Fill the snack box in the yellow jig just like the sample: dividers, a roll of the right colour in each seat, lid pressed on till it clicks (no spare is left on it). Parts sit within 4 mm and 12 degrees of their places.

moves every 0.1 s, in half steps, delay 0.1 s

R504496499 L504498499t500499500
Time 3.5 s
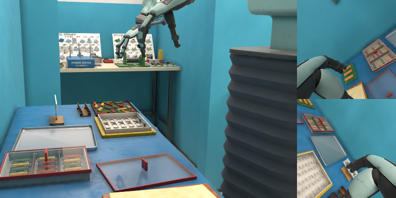C513 R484528564500600500414500449081t513490603i518589604m503590605e530425612 L505511450500600500586500551081t513510603i518411604m503411605e576476407

R504494501t500506501i500494501m500494500 L514498487t500494501i500506501m500506500
R502490501t500511501i500489501m500488500 L532502467t500489501i500511501m500512500
R502488499t500511501i500488501m500488500 L553506442500502500500t500485501i500512501m500512500
Rt500512500i500489500m500488500 L572508418500504500500t500487500i500511500m500512500
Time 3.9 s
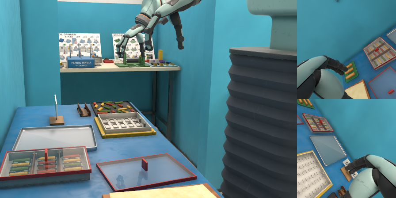C513 R484528564500600500414500449071t513497605i518580606m503581605e530425611 L509511445500600500586500551071t513502605i518420606m503419605e579476404

Rt500511500i500489500m500488500 L585510405500506500500t500489500i500511500m500512500
Rt500512500i500489500m500488500 L588512401500506500500t500488500i500511500m500512500
Rt500512500i500489500m500488500 L588514403501506498500t500487500i500511500m500512500
Rt500511500i500488500m500488500 L588514403501506498500t500489500i500512500m500512500
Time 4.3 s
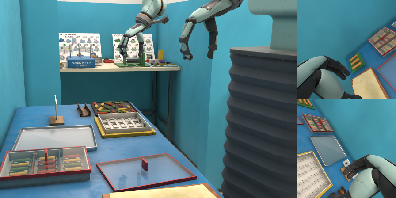C513 R484527564500600500414500449044t513511605i518567606m503567605e530424611 L527514424499600500588501547042t513488605i518433606m503433605e601477388

Rt500510500i500487500m500488500 L586512403500506500500t500496499i500504499m500502499
Rt500510500i500494500m500492500 L586512403500506500500t501483496i500512497m500506498
Rt500509500i500494500m500494500 L588514403501506498500t500498500i500503500m500503500
Rt500504500 L588512403501508498500t501492498i500507499m500504500
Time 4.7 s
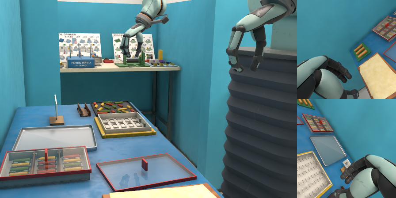C513 R484527564500600500414500449020t513523605i518555606m503554605e530424611 L545518403499600500590500543019t513474603i518445604m503441604e630471379

Rt500500499i500497499 L586512403500508500500t502482493i499514496m500509498
Rt501507498i500494498m500496499 L586512403500506500500t500499500i500501500m500501500
Rt500502500i500499500m500499500 L585512405500506500500t499509503i500494502m500498501
L582510408500504500500
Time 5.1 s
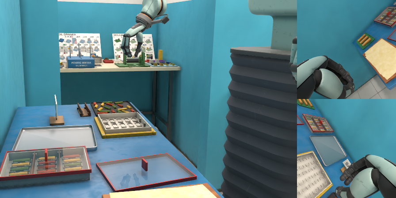C513 R484527564500600500414500449010t513528604i518550605m503551605e530424611 L564521381500600500593500537005t514466601i517451603m503447604e654456380

L569508421500502500500m500498501
Ri500501500m500501500 L551506441500502500500
L530504465t500501500
L512500487
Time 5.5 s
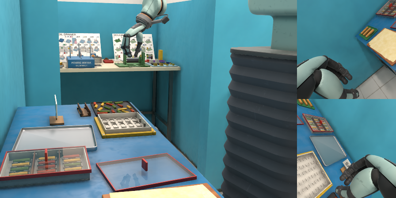C513 R484527564500600500414500449012t513527605i518551605m503551605e530424611 L578523365500600500594500535022t513478605i517444605m503443605e662444383

hold
hold
hold
hold
R502496501 L501496502
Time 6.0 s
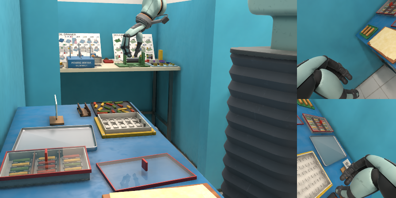C513 R484527564500600500414500449012t513527605i518552605m503552605e530424611 L578523365500600500594500535022t513478605i517444605m503443605e663443384

R504494501 L501494502
hold
hold
hold
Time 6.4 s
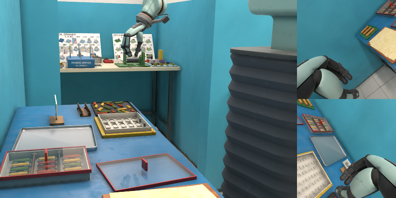C513 R485527564500600500414500449012t513527605i518552605m503552605e530423611 L578523365500600500594500535022t513478605i517444605m503443605e663443384

B500495494
B500483481
B500469464
B499457450
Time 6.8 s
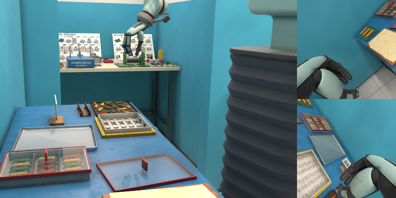C513 R486526568500600501413500451012t513527605i518552605m503552605e531423616 L574524367500600501594500533022t513478605i517444605m503443605e658443385

B498449441
B498448440
B499453447
B500464459
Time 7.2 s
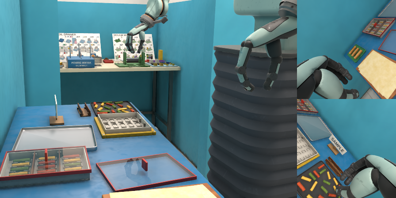C513 R486527609501600500406500466012t513527605i518552605m503552605e541424646 L540523395500600500599500517022t513478605i517444605m503443605e627443397

B500480476
R510486478
hold
hold
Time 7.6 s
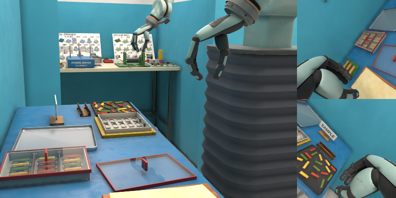C513 R491527628500600499403500474012t513527605i518552605m503552605e547423659 L527522411500600500600500509022t513478605i517444605m503443605e613442404

hold
hold
hold
hold
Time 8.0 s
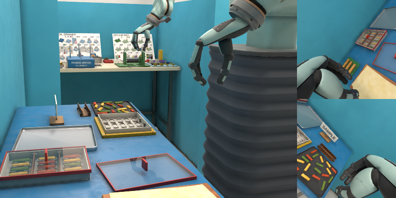C513 R491526625500600500403500474012t513527605i518552605m503552605e547424659 L527523408500600501600500509022t513478605i517444605m503443605e614443404

hold
hold
hold
R501496498
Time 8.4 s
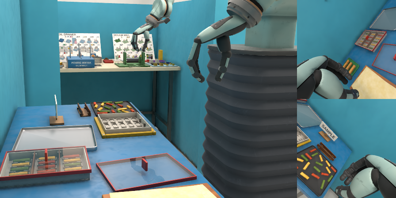C513 R491527627500600500403500474012t513527605i518552605m503552605e547424659 L527523409500600500600500509022t513478605i517444605m503443605e614443404

R487496509501500504500
R469494523503502513500
R449490536506506522500
R431486548511508528500e529558532
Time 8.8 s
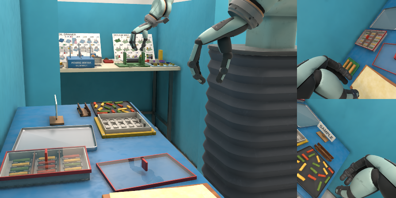C513 R487526628496600501403496475012t513527605i518552605m503552605e548425660 L527523408500600500600500509022t513478605i517444606m503443605e614443404

R419486561515512531500e534578536
R415492569516516533500e529598531
R418504575519520530500e525616523
R423524573521524522500e516636510
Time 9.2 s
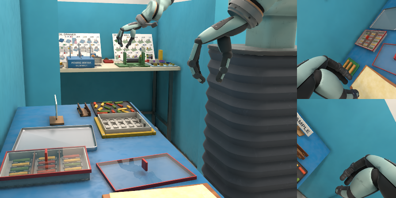C513 R470524641475596512404477482012t513527605i518552605m503552605e554441667 L527523409500600500600500509022t513478605i517444605m503443605e614443404

R433548559520524511500e501652490
R444576533517520498500e486658467
R450590495512516487500e467650444
R443592452501510482500e449644420
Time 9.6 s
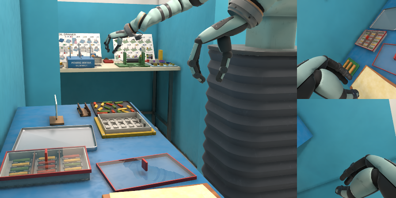C513 R454534654471591529404471493012t513527605i518552605m503552605e554472665 L527522409500600500600500509022t513478605i517444605m503443605e614442404

R429572409489500480500e432622399
R425558370481490478500e421596384
R435550342477482477500e419572377
R449540325477476479500e427550379
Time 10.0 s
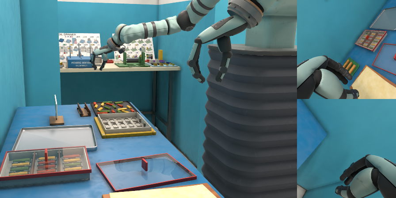C513 R440552637486596523401487495012t513527605i518552605m503552605e540498644 L527523409500600500600500509022t513478605i517444605m503443605e614442404

R465524327477470484500e439530388
R480510343481470487500e453516405
R490502373484474490500e464506424
R496500414489482493500e477502448
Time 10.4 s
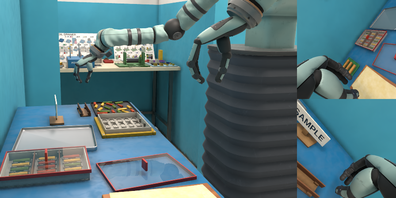C513 R431559599497600506403499476012t513527605i518552605m503552605e526505620 L527523408500600500600500509022t513478605i517444605m503443605e614442404

R499498456494490498500e487498472
R501498488e496500491
R502496501498500499500
hold
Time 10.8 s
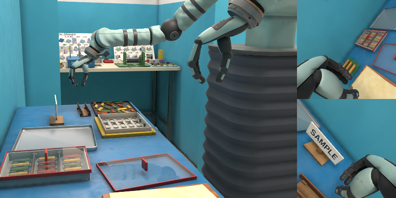C513 R431559587500600500405500467012t513527605i518552605m503552605e523505613 L527523408500600500600500509022t513478605i517444605m503443605e614442404

hold
hold
hold
R501498504
hold
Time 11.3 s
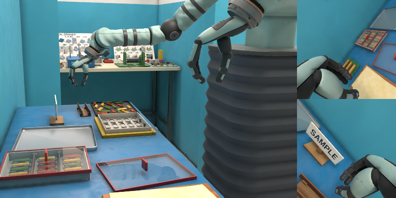C513 R431559587500600500405500468012t513527605i518552605m503552605e523506613 L527523408500600500600500509022t513478605i517444605m503443605e614442404

hold
hold
R501478502
R501460502
R502456501
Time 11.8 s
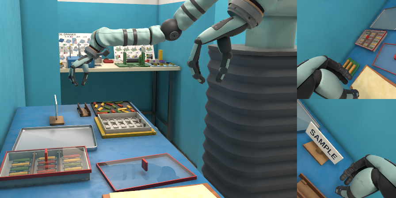C513 R431558587500600500405500468012t513527605i518552605m503552605e523505614 L527523409500600500600500509022t513478605i517444605m503443605e614442404

R502460501
R501474502
hold
hold
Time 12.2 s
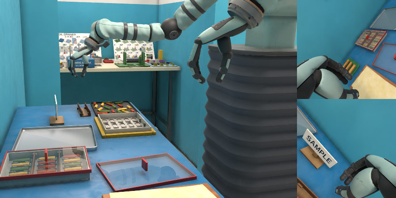C513 R431550587500600500405500468012t513527605i518552605m503552605e523505615 L527523409500600500600500509022t513478605i517444605m503443605e614442404

hold
R502502501 L501500502
R502512501e499514502 L501512502e500518500
R502528501e499532504 L502528501e500534500
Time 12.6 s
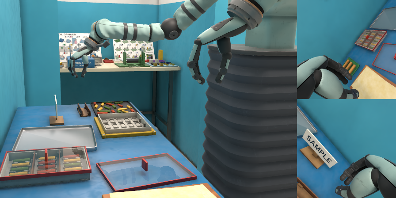C513 R431551587500600500405500468012t513527605i518552605m503552605e523505615 L527524409500600500600500509022t513478605i517444605m503443605e614443404

R503544503e499546504 L501542502e498546499
R501550502e499546502 L501548502e498550499
R502548501e498544501 L501546502e498548499
R502538501e497542503 L502538501e498538499
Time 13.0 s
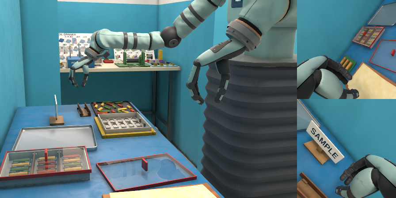C513 R431562587500600500405500468012t513527605i518552605m503552605e523513616 L527535409500600500600500509022t513478605i517444606m503443605e613452404

R501532502e497540505 L502532501e496534499
R501534502e497540505 L501532502e496534499
R501534502e497542505 L503534503e496534499
R501534502e497544505 L502534501e496534499
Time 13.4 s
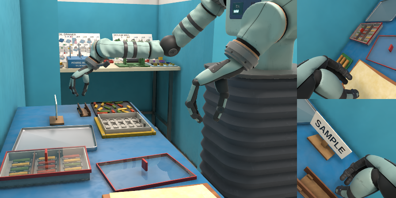C513 R431571587500600500405500468012t513527605i518552605m503552605e523522617 L527543409500600500600500509022t513478605i517444605m503443605e613460404

R502530501e496542507 L502530501e496530501
R500520500e495536509 L501520502e496520501
Re496518507
R501496502
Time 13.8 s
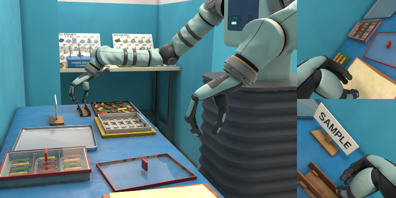C513 R431577587500600500405500468012t513527605i518552605m503552605e522532619 L527550409500600500600500509022t513478605i517444605m503443605e612466404

hold
hold
hold
R501518498500502500500
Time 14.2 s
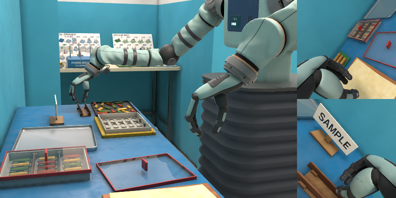C513 R431576587500600500405500468012t513527605i518552605m503552605e522532619 L527549409500600500600500509022t513478605i517444606m503443605e612466404

R501536496502504501500
R502534499
R502524501
R502512501
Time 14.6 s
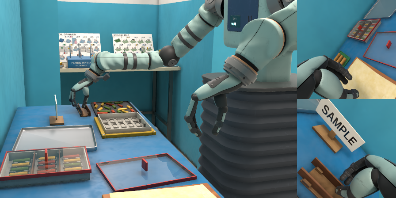C513 R431583587500600501405500469012t513527605i518552605m503552605e522533617 L527549409500600500600500509022t513478605i517444606m503443605e612466404

hold
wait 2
R501500502t500506500i500495500m500495500
hold
R502498501t500506500i500495500m500495500
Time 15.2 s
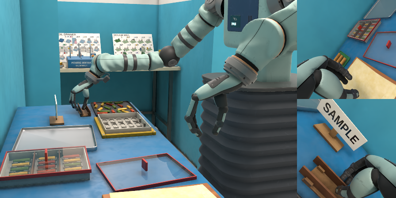C513 R431584587500600501405500469010t513528605i518551605m503551605e522533617 L527549409500600500600500509022t513478605i517444605m503443605e612466404

R502494501t500506500i500494500m500494500
R502482501i500494500m500495500
R505468497500498500500t500504498i500497498m500499499
R525458478498486499500t501507497i499497498m500499498
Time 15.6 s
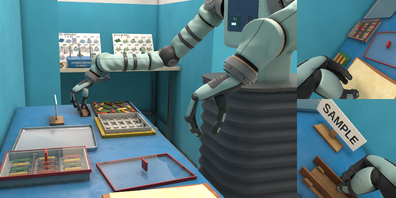C513 R431582586500600501405500469000t513533606i518546606m503545606e522533617 L527549409500600500600500509022t513478605i517444606m503443605e612466404

R548454453498470499500m500500498
R570468430500444500500t501510498i499494499m500496499
R585488413500420500500i500493498m500495499
R589498408500410500500
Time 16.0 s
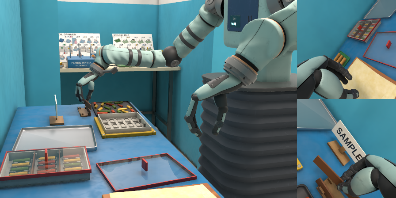C513 R440574577499600501415500448000t513534605i517546606m503546605e526534621 L527549409500600500600500509022t513478605i517444606m503443605e612466404

R589500408499408498500
R589498408499408498500
R589498406499408498500e481500464
R589498406499410498500e476502450
